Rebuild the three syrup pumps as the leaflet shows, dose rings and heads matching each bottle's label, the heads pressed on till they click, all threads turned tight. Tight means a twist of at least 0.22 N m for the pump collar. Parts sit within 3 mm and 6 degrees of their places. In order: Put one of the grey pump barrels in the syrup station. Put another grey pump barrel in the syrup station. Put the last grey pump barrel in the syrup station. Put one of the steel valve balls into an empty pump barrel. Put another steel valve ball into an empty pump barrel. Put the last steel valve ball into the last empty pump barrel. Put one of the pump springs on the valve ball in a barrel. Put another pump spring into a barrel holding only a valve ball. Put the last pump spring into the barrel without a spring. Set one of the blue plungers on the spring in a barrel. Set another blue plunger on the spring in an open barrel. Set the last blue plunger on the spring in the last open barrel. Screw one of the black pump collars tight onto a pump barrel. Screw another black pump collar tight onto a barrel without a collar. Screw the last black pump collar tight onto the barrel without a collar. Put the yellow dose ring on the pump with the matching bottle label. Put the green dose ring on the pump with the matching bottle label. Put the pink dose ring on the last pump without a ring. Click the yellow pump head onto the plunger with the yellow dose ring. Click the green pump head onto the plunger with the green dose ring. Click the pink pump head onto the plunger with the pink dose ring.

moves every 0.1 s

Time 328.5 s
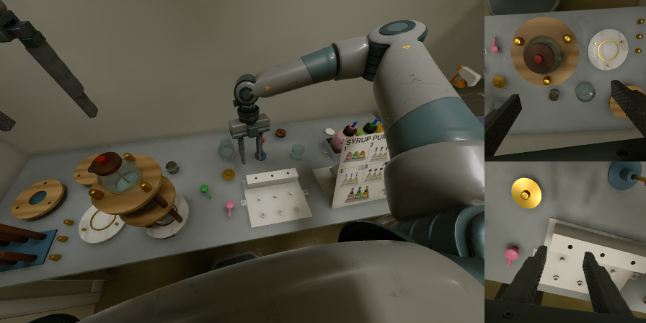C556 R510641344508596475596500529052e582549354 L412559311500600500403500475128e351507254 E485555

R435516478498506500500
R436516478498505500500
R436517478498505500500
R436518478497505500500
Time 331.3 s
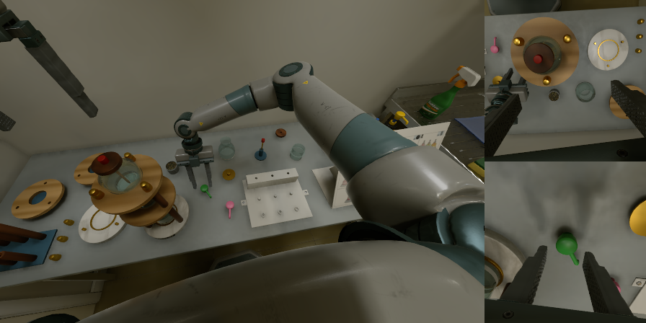C556 R460666329505594466599500514052e536569354 L413559311500600500403500475128e351507254 E485555

R502524498
R501519499
R501515500
R501509499
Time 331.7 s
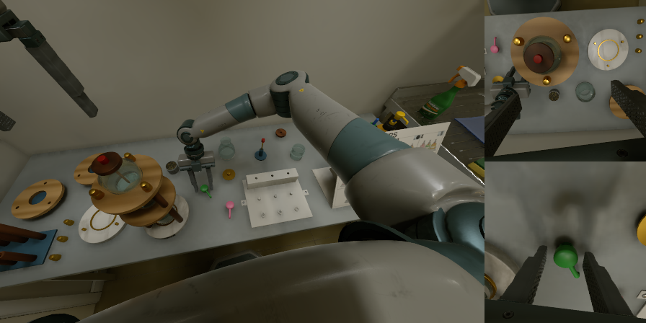C556 R461673329505594466599500514052e535574352 L413559311500600500403500475128e351507254 E485555

hold
hold
hold
R501500500500500500471
hold
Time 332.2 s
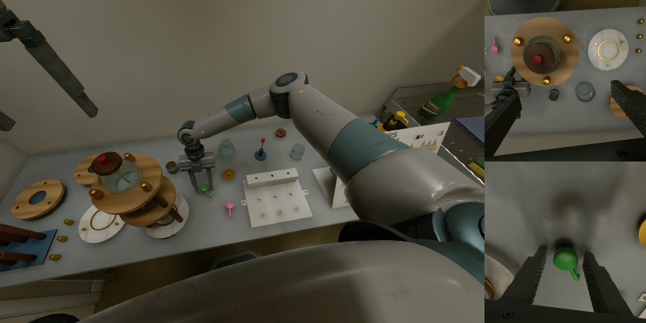C556 R461674329505594466599500514047e535575352 L413559311500600500403500475128e351507254 E485555

hold
R501499499
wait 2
R507486501500501500500
R514473504500502500500
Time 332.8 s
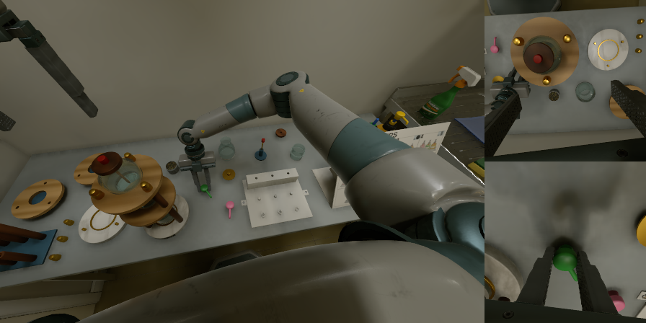C556 R462672329505594466599500514032e535575352 L413559311500600500403500475128e352507254 E485555

R531466510500503500500
R546468513499504500500
R558473517499505500500
R563477519499505500500
